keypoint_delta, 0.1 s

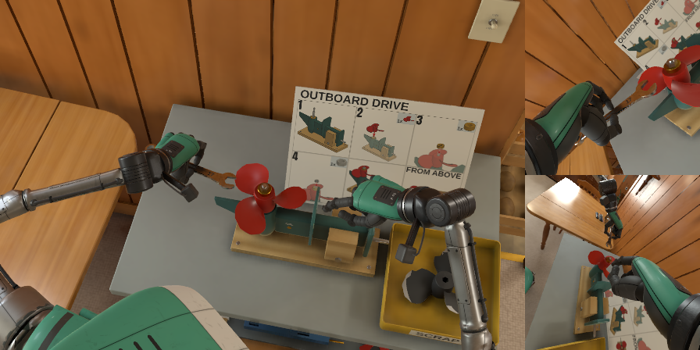R 172 1082 553, -14 99 10, -82 -17 55, 0, tips 32 78 94, 29 109 122, 6 41 64, -10 38 59, -22 37 55. L -154 1180 733, 9 98 18, -49 20 -85, 4, tips 19 -32 106, 18 -59 109, 6 -45 63, -10 -42 56, -22 -42 51. Base. Camera 1417, 0 86 52, 100 1 0

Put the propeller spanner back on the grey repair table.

R517494477503501496496500501t501500500i500500500m500500500r500500500l500500501 L492513525505498499506501488t499498498i502508495m500500500r500500500l500500500
